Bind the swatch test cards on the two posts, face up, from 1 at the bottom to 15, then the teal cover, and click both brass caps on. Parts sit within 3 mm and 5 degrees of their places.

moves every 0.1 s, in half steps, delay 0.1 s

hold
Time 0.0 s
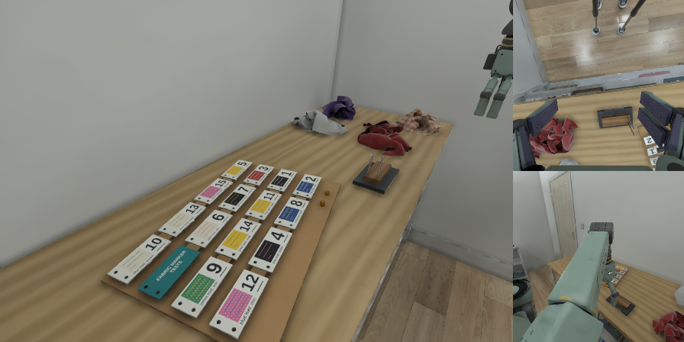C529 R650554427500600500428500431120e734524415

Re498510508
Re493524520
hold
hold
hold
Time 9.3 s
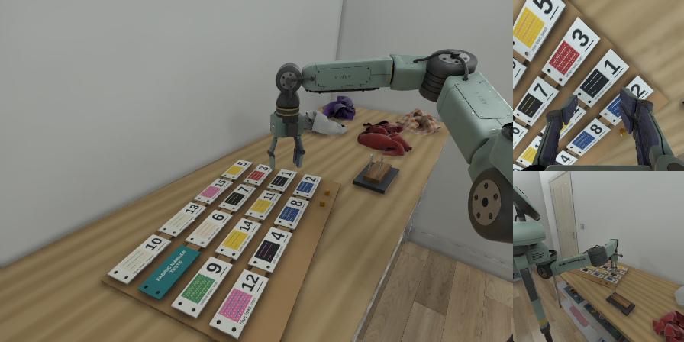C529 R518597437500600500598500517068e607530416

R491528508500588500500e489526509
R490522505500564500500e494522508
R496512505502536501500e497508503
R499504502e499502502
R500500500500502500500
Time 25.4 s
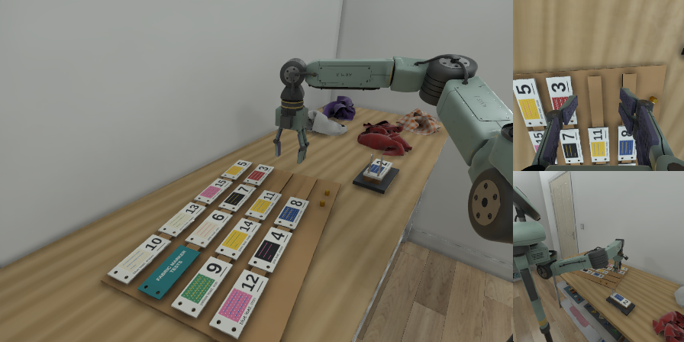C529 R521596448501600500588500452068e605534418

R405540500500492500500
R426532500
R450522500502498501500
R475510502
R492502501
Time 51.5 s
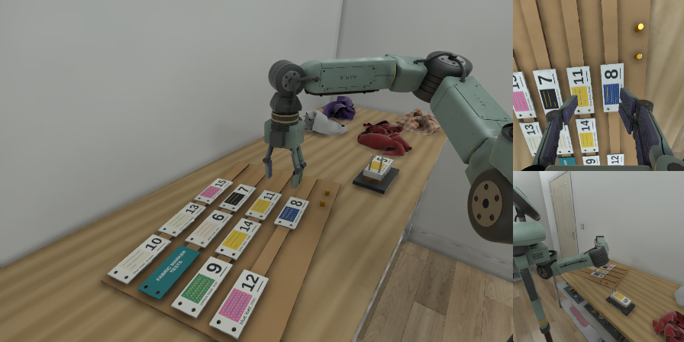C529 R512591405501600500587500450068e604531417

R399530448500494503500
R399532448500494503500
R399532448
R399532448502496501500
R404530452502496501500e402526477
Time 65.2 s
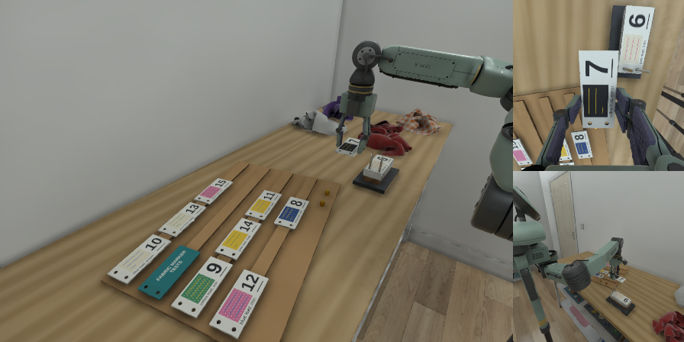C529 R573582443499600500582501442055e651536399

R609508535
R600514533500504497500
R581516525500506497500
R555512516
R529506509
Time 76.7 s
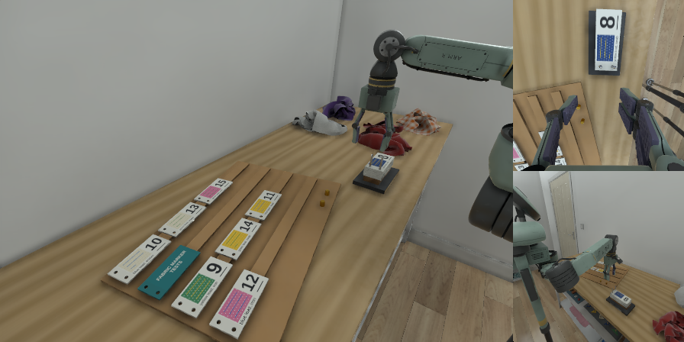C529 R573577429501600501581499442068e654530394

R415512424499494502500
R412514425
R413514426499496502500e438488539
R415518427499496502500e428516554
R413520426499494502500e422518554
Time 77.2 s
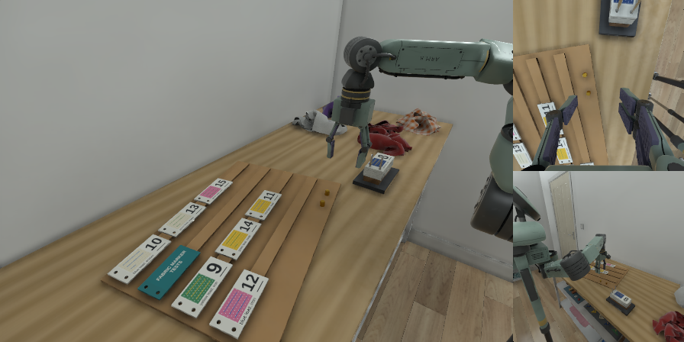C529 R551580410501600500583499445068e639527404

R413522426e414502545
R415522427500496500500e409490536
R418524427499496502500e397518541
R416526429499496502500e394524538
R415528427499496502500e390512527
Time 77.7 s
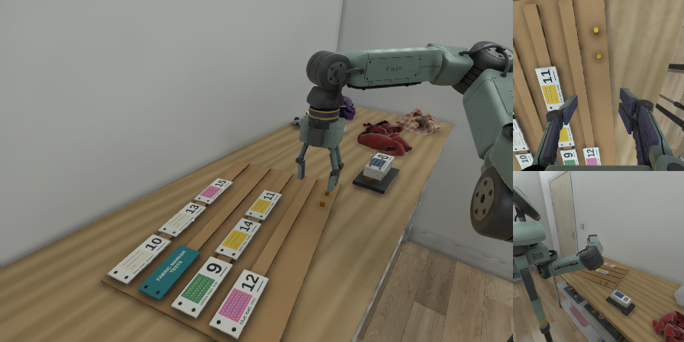C529 R530586391501600500585499448068e613529415

R416526429502496501500e389496513
R416526426500494503500
R416526429
R415526430499496502500
R415526427500496500500
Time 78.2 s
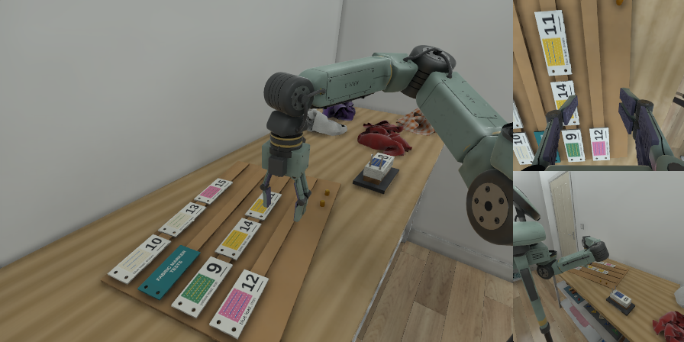C529 R508593372500600500587500451068e584528415

R416526429500496500500
R415528427500494503500e388514470
R416528429e397520467
R416526429499496502500
R418526430499496502500
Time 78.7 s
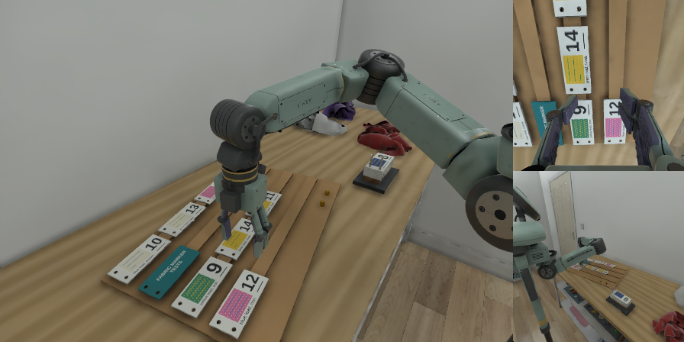C529 R489599355501600500589500455068e560530409

R424524435500496503500
R438520447500496503500
R456514465
R477506483
hold
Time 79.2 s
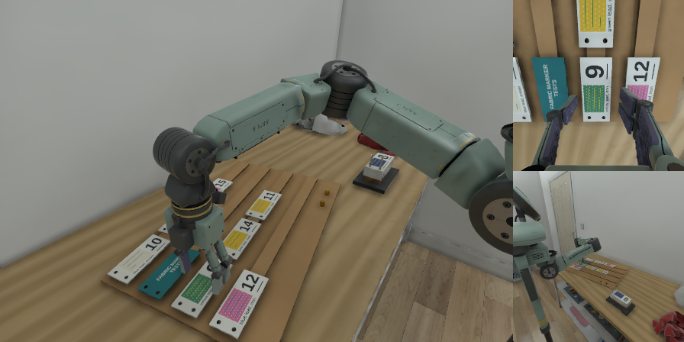C529 R471605340500600500590500457068e539534397

hold
hold
hold
R500518500
R500534500500498500500
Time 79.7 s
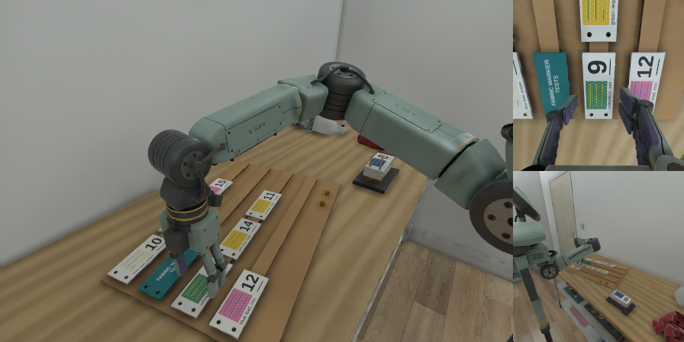C529 R471605340500600500590500457068e540534397

R500534500
R500520500500500500481
R501510498
hold
R500502500
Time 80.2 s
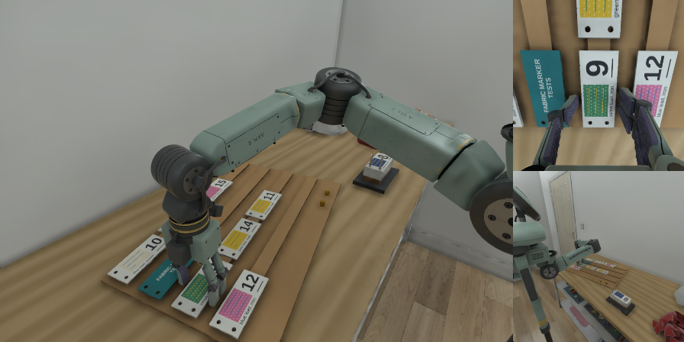C529 R471611340500600500591500458063e539537398

hold
hold
R500500500500500500491
hold
hold
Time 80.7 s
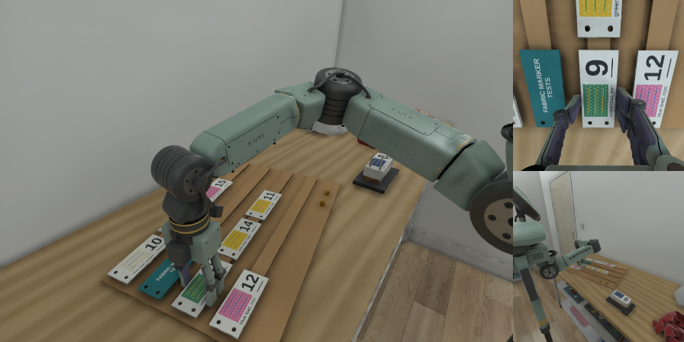C529 R471611340500600500591500458055e539537398

R503476503
R511452509
R534442531500502500500
R560452553e570478544
R579466570498504499500
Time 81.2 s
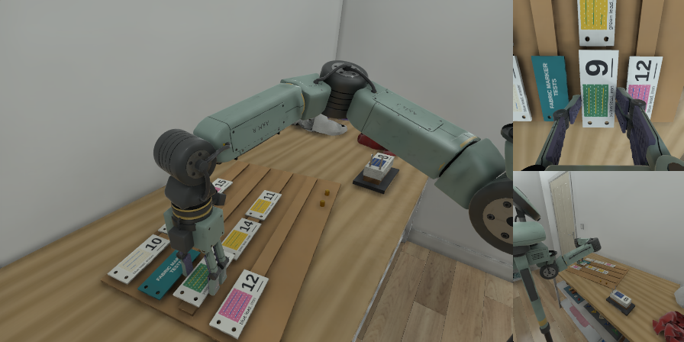C529 R475603344500600500590501457055e547532402

R585476576498504499500
R587482577501506498500
R587482574
R585482573500504497500
R585482576498504499500e616500528
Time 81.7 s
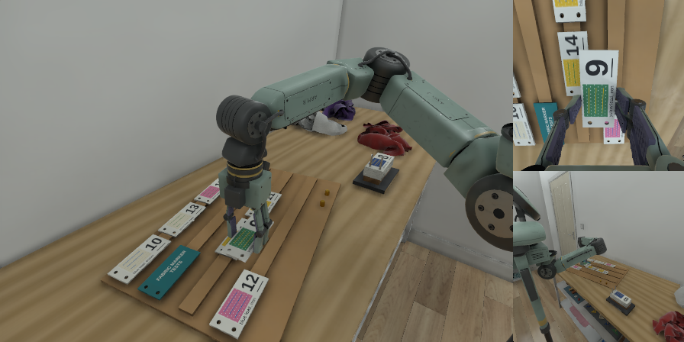C529 R494597361499600500589501454055e569528412

R585482576498504499500e617506521
R585482576501504498500e617506513
R585482576501506498500
R587482574
R587482574500504497500
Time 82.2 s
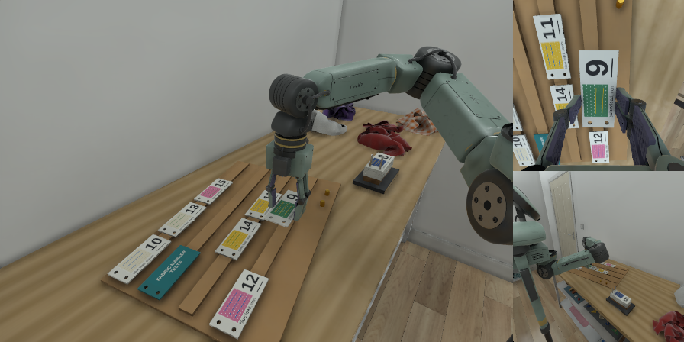C529 R518592382499600500587501450055e605529416

R587482577500504497500
R584482574501506498500e605520479
R584482574
R585482576500504500500
R587482577498504499500
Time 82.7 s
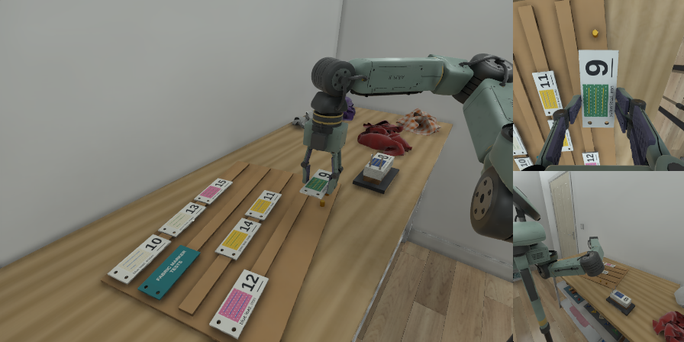C529 R541587401499600500585501447055e633534410

R585482576501506498500
R584484574501506498500
R585486576e562520464
R585490576501504498500e554516465
R585496576501504498500e550488454
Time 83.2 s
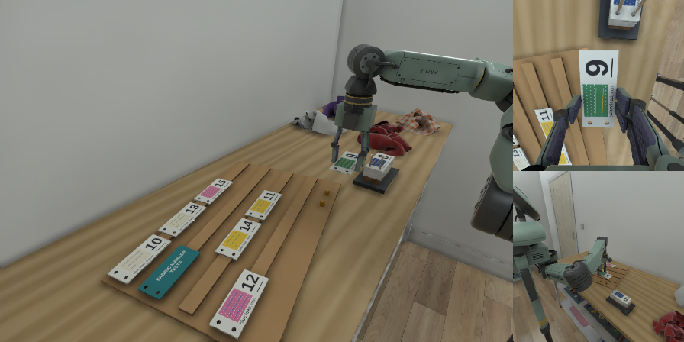C529 R563583420499600500583500444055e651539400

R584500574501504498500e543482455
R584502574501504498500
R585506576501506498500
R585512573500506500500
R581514569
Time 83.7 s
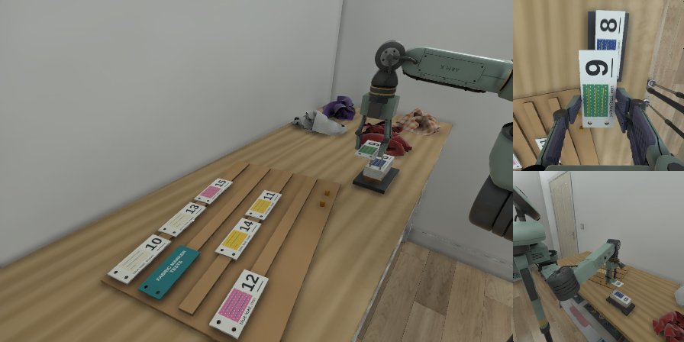C529 R585583439500600500580500440055e660539391

R565512556501504498500
R543510539
R522504521
hold
hold
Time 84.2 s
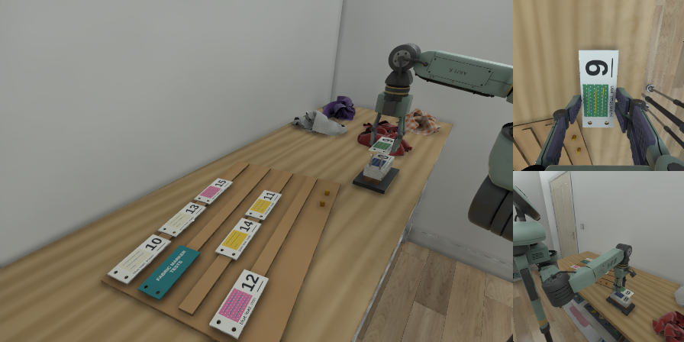C529 R597586450500600500579500439055e662541390

hold
hold
R494504492
R490508487
R491512489
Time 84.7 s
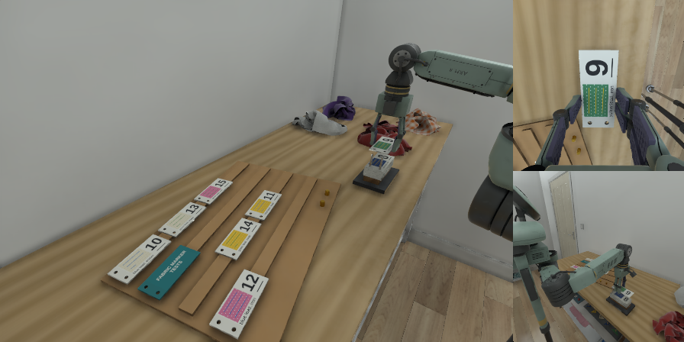C529 R597586450500600500579500439055e662541390

R495518496
R498530499500500500500
R500538500
R500544500
R500544500
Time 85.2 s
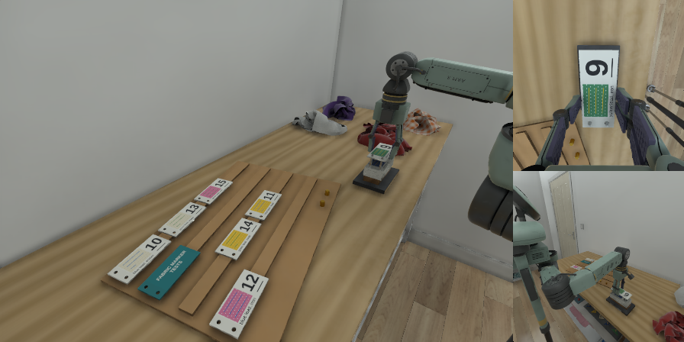C529 R596592448500600500579500439055e663543390

R500532500
R500518500500500500513
Re503512500
hold
hold
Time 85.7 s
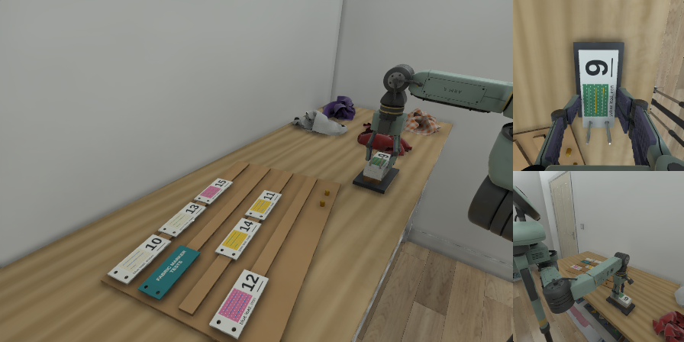C529 R596599448500600500579500439066e664548390

hold
hold
R500472500
R498442499
R490412497
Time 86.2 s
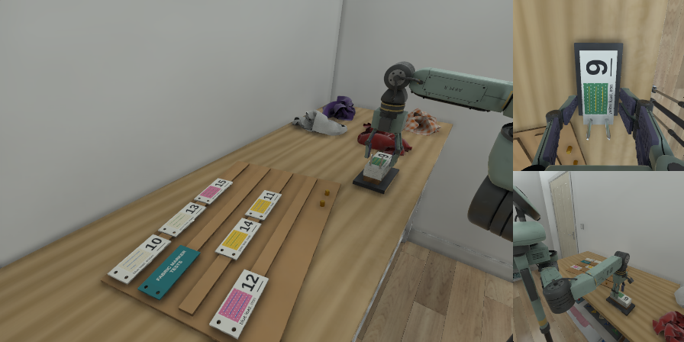C529 R596593448500600500579500439068e663545390

R476404488
R448416471500498500500
R421444457500496500500
R404478447500496500500
R398496444500496500500
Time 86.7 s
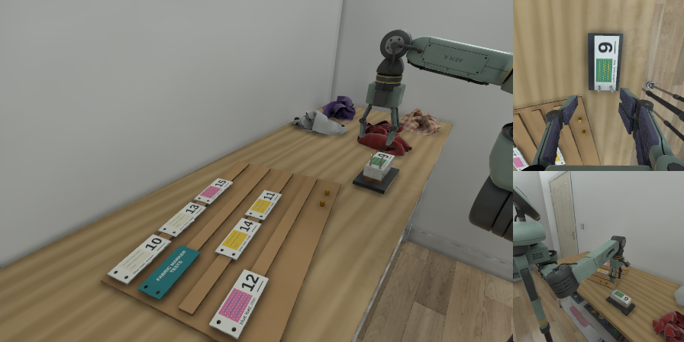C529 R584576442500600501580500440068e658535392

R395504442500496500500
R395508442499496502500
R398510441499496502500e438490542
R398510444499496502500e432492542
R396512443499496502500e425490541
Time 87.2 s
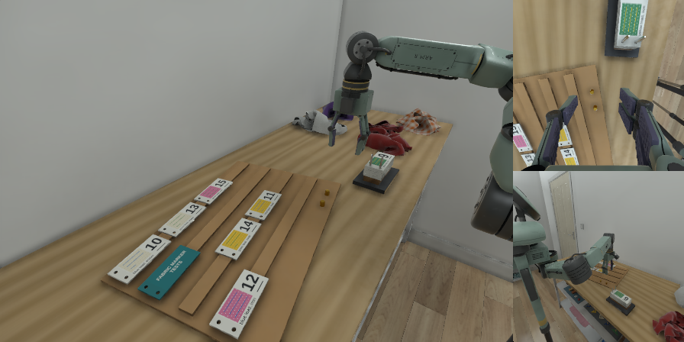C529 R557578427501600501582500443068e645530402

R395514442499496502500e418486538
R398516441500496500500e415488535
R398516444502496501500
R396520443500494503500e402514537
R396520443e397530538
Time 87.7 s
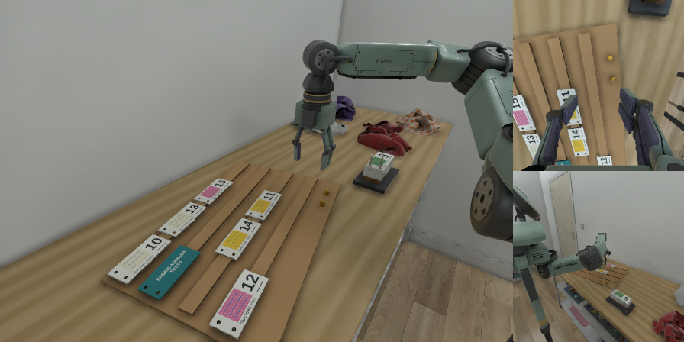C529 R528582410501600501584500446068e617527413

R401522444499496502500e394524528
R398522444500496500500e392508516
R399524443500496500500
R396526443500496503500
R398526444500496503500
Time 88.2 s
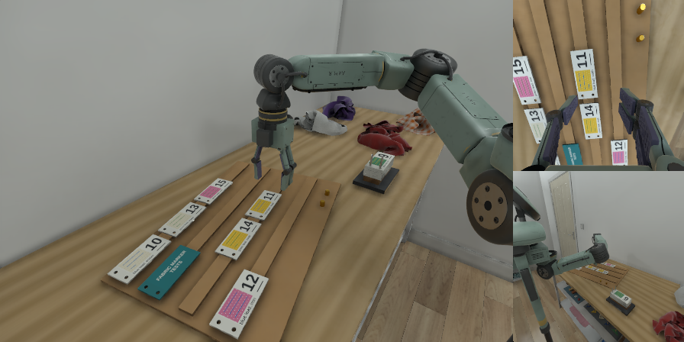C529 R502588396501600500586499449068e589530417

R398524444500496503500
R398524444500496500500
R398526444500496500500
R399526445500496503500e395524468
R399524445500496503500
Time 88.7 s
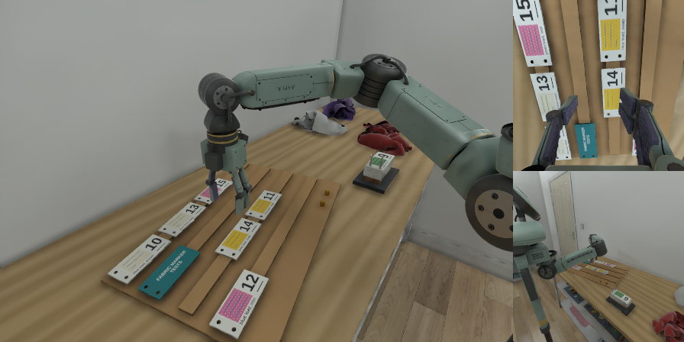C529 R476594381501600500588499452068e561533411

R398524444500496503500
R399526445500496503500
R401526447500496503500
R399526445500496503500
R399524445500496503500
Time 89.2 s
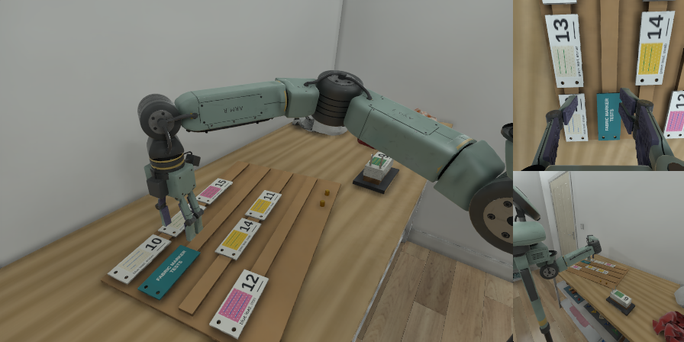C529 R450601367501600500589499455068e535540396

R402524448500496503500
R423518461502496501500
R447514473
R471506488
hold
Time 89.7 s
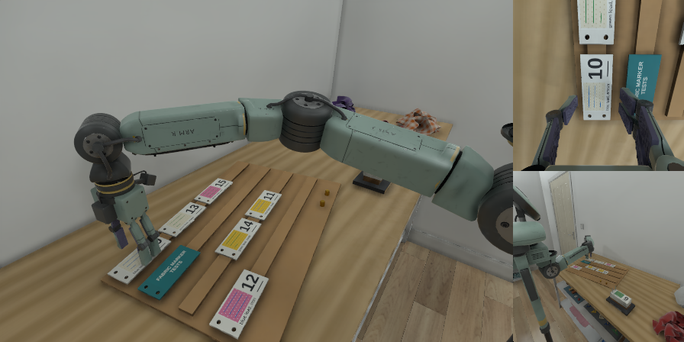C529 R433605357501600500590499457068e520545379

hold
hold
hold
R501518498
R503534500
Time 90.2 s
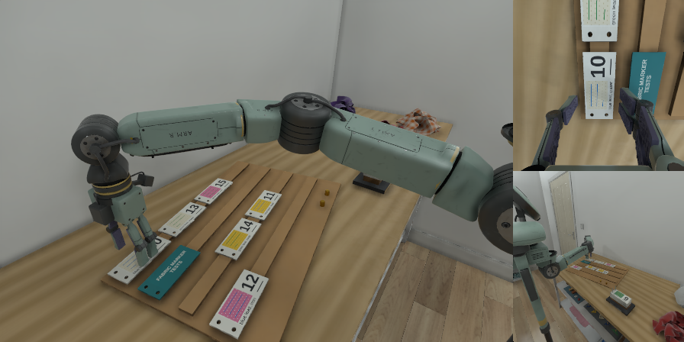C529 R433605357500600500590500457068e520545379

R503534500
R499518502499498502481
R500508500
R500506500500500500500
hold
